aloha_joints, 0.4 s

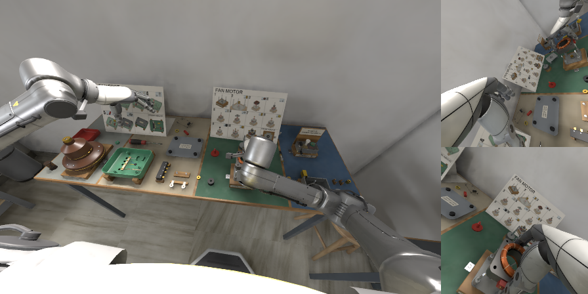R joints 38 27 -59 129 10 -108 74, 522 -49 163, 3 -1 -100, 100 0 3, 90, tips 10 -3 135, 26 104 137, 7 101 136, -11 47 60. L joints 9 81 4 133 77 -61 1, 541 385 338, 26 8 -96, -71 69 -14, 104, tips 9 10 133, 25 -112 135, 7 -113 135, -11 -113 131. Torso joints 786. Base. Head 7 49. Camera 133 12 682, 65 8 -75, 13 -99 0
[0.158, 1.408, 0.066, 2.323, 1.344, -1.058, 0.011, 1.00, 0.009, 0.010, 0.133, 0.025, -0.112, 0.135, 0.007, -0.113, 0.135, -0.011, -0.113, 0.131, 0.659, 0.465, -1.028, 2.260, 0.170, -1.892, 1.300, 0.87, 0.010, -0.003, 0.135, 0.026, 0.104, 0.137, 0.007, 0.101, 0.136, -0.011, 0.047, 0.060, 0.786, 0.000, 0.000, 0.000, 0.129, 0.850]

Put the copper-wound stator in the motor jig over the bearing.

[0.156, 1.408, 0.068, 2.324, 1.343, -1.058, 0.011, 1.00, 0.009, 0.010, 0.133, 0.025, -0.112, 0.135, 0.007, -0.113, 0.135, -0.011, -0.113, 0.131, 0.653, 0.465, -1.033, 2.259, 0.160, -1.886, 1.301, 0.73, 0.007, 0.034, 0.135, 0.025, 0.093, 0.139, 0.007, 0.083, 0.133, -0.011, 0.047, 0.060, 0.787, 0.000, 0.000, 0.000, 0.129, 0.850]
